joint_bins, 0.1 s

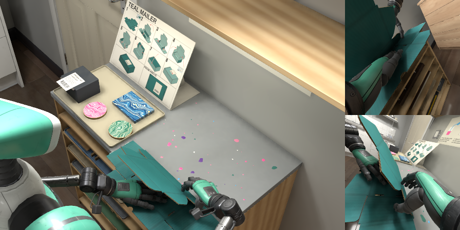R joints 36 34 -32 76 100 -69 -56, 503 -115 857, -15 44 -88, 39 85 36, 62, tips 15 8 124, 21 85 125, 4 86 125, -12 86 122, -27 88 109. L joints -2 24 -36 118 6 -45 10, 389 7 783, 22 -15 -96, -79 55 -27, 29, tips 56 -104 74, 27 -143 97, 5 -153 102, -18 -144 99, -40 -120 88. Torso joints 284. Base. Camera -104 -717 2083, 47 53 -70, 75 -66 1

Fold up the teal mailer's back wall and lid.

127 128 128 128 128 128 128 162 128 128 128 128 128 128 128 128 128 128 128 128 128 128 128 128 128 128 128 128 128 128 69 128 128 128 128 128 128 128 128 128 128 128 128 128 128 128 128 128 128 128
